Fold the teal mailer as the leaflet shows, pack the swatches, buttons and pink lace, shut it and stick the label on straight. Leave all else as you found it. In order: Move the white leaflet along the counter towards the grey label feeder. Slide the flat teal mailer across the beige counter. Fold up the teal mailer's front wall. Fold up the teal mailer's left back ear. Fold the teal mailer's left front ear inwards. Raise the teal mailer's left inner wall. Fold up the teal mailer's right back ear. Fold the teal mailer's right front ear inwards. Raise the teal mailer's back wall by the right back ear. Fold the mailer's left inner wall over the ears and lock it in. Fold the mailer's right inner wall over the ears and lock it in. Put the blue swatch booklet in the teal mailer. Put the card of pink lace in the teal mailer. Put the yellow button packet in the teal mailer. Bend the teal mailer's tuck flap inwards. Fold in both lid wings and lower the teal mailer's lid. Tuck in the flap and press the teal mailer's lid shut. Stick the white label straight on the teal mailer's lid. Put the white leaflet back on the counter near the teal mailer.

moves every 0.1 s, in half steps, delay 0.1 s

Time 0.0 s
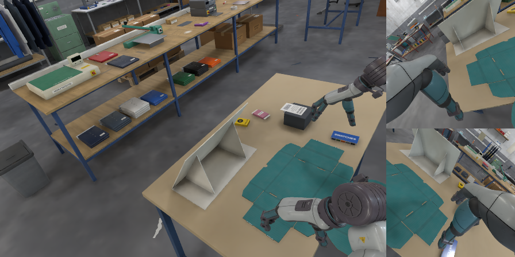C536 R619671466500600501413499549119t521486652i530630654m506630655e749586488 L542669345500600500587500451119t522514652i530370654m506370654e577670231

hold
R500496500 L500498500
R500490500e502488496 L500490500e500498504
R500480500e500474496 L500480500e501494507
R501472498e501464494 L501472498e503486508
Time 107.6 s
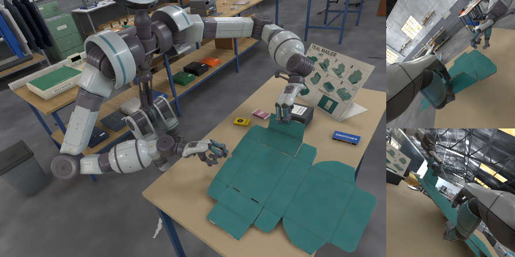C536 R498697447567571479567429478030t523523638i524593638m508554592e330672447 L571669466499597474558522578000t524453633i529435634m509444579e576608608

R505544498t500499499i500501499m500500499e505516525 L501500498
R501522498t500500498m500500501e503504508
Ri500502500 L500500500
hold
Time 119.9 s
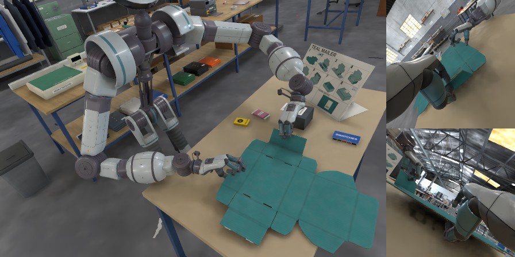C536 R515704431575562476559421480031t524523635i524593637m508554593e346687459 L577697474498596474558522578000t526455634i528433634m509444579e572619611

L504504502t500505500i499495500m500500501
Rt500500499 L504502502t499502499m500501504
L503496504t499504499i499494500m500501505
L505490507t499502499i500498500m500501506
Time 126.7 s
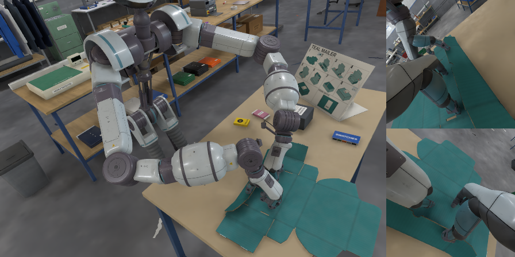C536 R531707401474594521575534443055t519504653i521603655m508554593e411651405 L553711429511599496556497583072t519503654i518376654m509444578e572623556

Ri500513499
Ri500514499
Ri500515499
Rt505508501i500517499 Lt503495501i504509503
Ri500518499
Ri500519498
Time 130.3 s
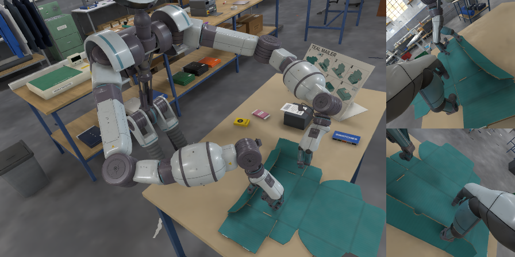C536 R533707400477595520576531442059t523504654i521611654m508555585e411651405 L589705441496600496559506580030t524477635i524407637m509446593e573625561

L521550504t500494500i500505499m500500497e490520488
Rt499508500 L508548497t500499499i500501499m500499500e490520488
Rm500500499 L499540493t500499500i500502498m500499500e490516488
Rm500500498 L495530488t501502499i500498500m500500502
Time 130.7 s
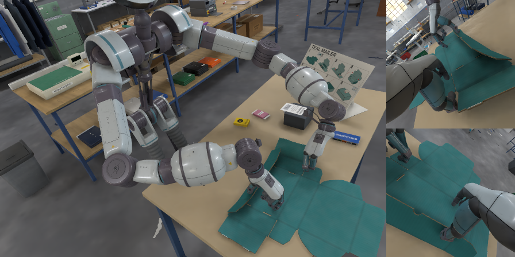C536 R533707400477595520576531442059t523504654i521611654m508555584e411651405 L593713442496600496559506580024t524473635i525411635m509446591e571628559

L491516482
Rt499506500i501497501 L488510480
Rt499505500i501498501m500500501 L489498481t500500499
Rt499504500i501499500m500500502 L489486481
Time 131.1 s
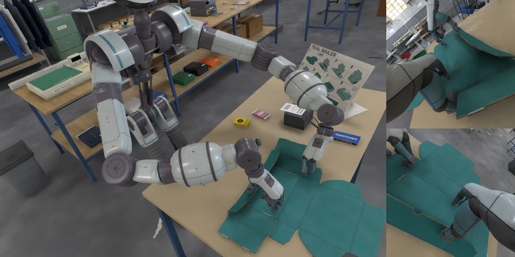C536 R533707400477595520576530442059t523504653i521611654m508555582e411651405 L592716440497600496559505580028t525476634i525410635m509446593e570630556

Rt499504500i501500500m500500503 L489474481
Rt499504500m500500503 L488468480t499496497
Ri501501501m500500503 L485470481t499495497
Rt500504501m500500503 L482474477e506482496
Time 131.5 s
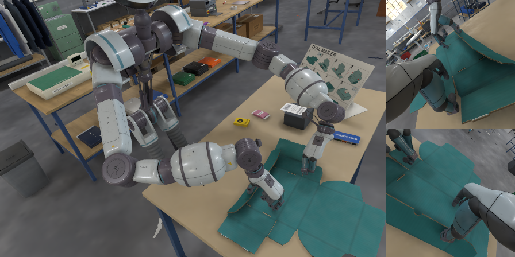C536 R533707400477595519575530442060t522502653i520610654m508554585e410651405 L591711438497600496559505580030t524478635i525409635m509446593e571628557

Ri502502501m500500503 L483478476t500494497e506482492
Rm500500503 L483484476e502490492
Rt500505500i502500500 L485496481t500494497
Rt500509500i502496500m500500499
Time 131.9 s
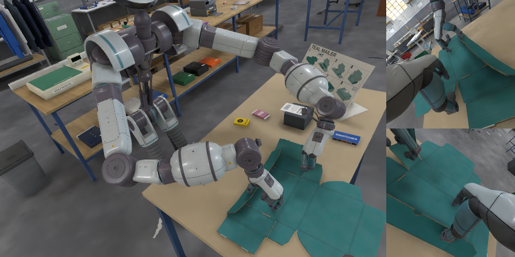C536 R532707400476595519575531442060t521503653i519611655m508554589e410651405 L589704435497600496559505581028t524475633i525409635m509446593e572624556

Ri502496501m500500497
Rm500500496
Ri502497501m500500496 Lt501499502
Rt500506501i502498501m500500497
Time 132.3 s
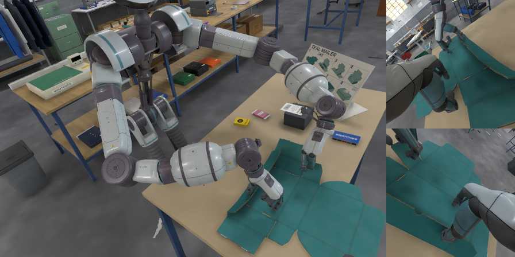C536 R532707400476595519575530442059t521504653i519611655m508554586e410651405 L588703435497600496559505581024t524472630i525409635m509446593e572623556

Rt500505501i502499501 L501518498499500502500t501500502
Rt500504500i502500500m500500501 L514522516495500504500t501500503
Rt500505500i502499500 L525532531491500509500t501501503
Rt500508500i502497500 L528542533487500511500
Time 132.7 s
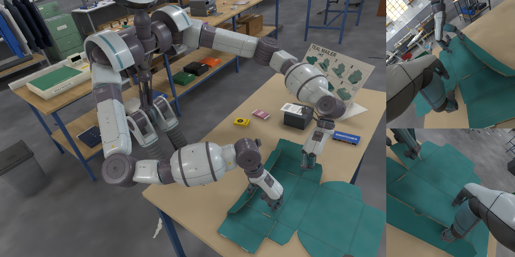C536 R532707400477595519575530442059t521503653i520610655m508554584e410651405 L589704436496600494559507580025t524473632i525409635m509446593e572625558

Rm500500499 L522548523485500512500t500502500
Rt500507501i502499501m500500498 L505542503488500510500
Rt500505501i502500501m500500499 L490528484493500505500e489518487
Rm500500501 L480508469e494500481
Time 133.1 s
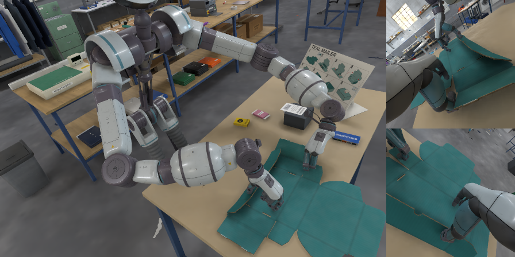C536 R532707400476595519575530442059t521503653i520610654m508554584e410651405 L592713440488598484558520579027t525474633i525409635m509446593e569634561

Rt500504500i502501500m500500502 L478492464503500499500e499490479
Rm500500503 L478474464506500496500
Ri502502500m500500503 L476464463509500496500
Rm500500503 L467460454511500492500
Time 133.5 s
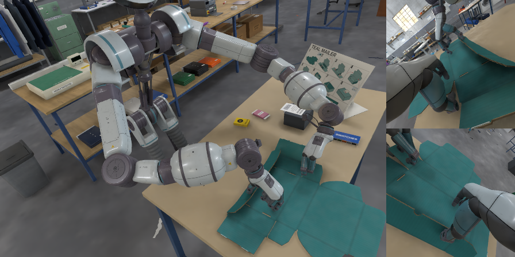C536 R532707400476595519575531442060t522502653i520610654m508554586e410651405 L587709433489598486558518579027t525475633i525409635m509446593e570630556

Rt500504501m500500503 L461472444511500492500t499500500
L457490435511500492500e493474443
L457510435510500494500e487484437
Rm500500501 L461528440506500496500e480502438
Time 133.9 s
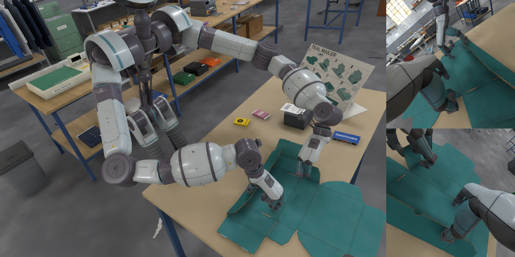C536 R532707400476595519575531442060t522502653i520611654m508554590e411651405 L580703424495600493559509580027t524475634i525409635m509446593e569626549

Ri501502501 L468540452504500497500t500499499e476514450
Rm500500501 L479534467e481514468
L491504482e495500488
L499456497e515474510
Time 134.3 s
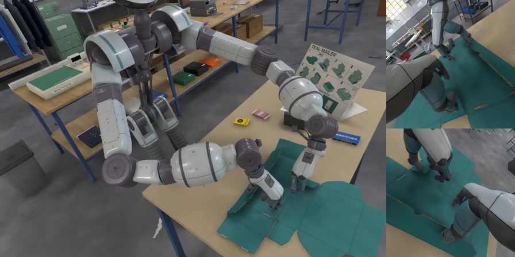C536 R533707400476595520575531442060t522502653i520610654m508554591e411651405 L572709413497600496559505580027t524474633i525409635m509446593e565627537

Rt500505500i502501500 L504420502e525456522
Rt500506500m500500499 L504424502e520460517
Ri502500501m500500497 L502454501
Ri502500501 L504482497
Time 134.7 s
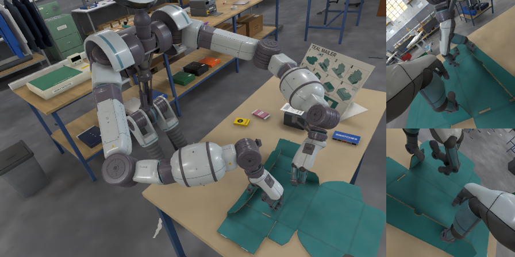C536 R532707400476595519575531442060t522502653i520611654m508554591e411651405 L572695414497600496559505581027t524474633i525409635m509446593e569619540

R494534504t500504501i502501501
hold
Rm500500501
hold
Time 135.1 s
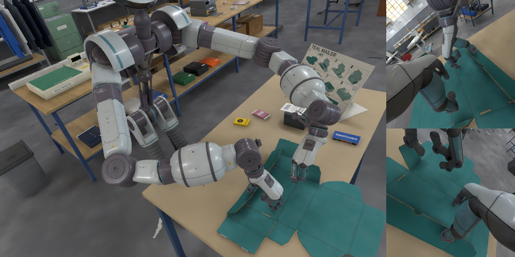C536 R532707400476595519575531442060t522502653i520610654m508554588e410651405 L572692414497600496559505581027t524474633i525409635m509446593e569618541

Rt500507500i502500500
Rt500508500i502498501m500500498 L505508496
Rm500500496
Rt500506501i502499501
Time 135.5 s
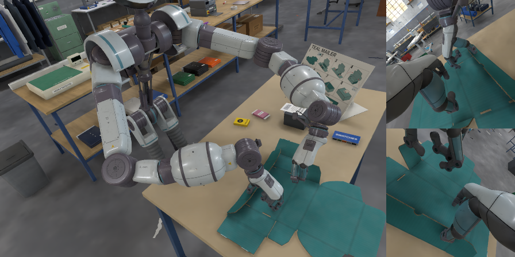C536 R532707400476595519575530442060t522502653i520610654m508554587e410651405 L572693413497600496559505580027t524474633i525409635m509446593e569619540

Ri502500501
Rt500505500i502501500m500500501
Ri502500500
R494532504509498514500t500509501i502497501m501500500
R492528503514498521500t500508501i502498501m500500498
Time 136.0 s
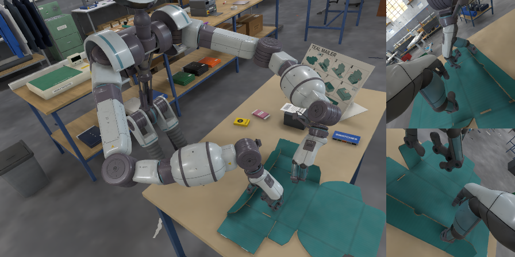C536 R532707400476595520575531442060t522502653i520611654m508554586e410651405 L572693413497600496559505581027t524474633i525409635m509446593e569619541

R496524500519500528500t500506501i502499501
R499526497522500532500t499503500i501499501m499500500
R501526498524498532500t499503500i501498501m500500501
R499526497526498533500t500503500
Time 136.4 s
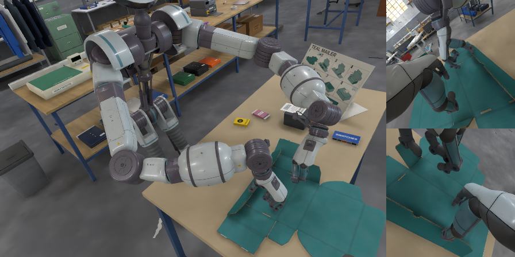C536 R533705399465589528571545446057t522505654i520611655m508554585e418648405 L572693413497600496559505581027t524474633i525409635m509446593e569618541

R499528497526500533500t500504500i502498500 L502504496
R498528499523500534500t500502500 Lt500501501
R501520498522498532500t500497500i500509500m500500507 L503498513500498500500t500503502i500498501
R504516497520498531500i500514500 L500492538500492500500t500500501i500499500
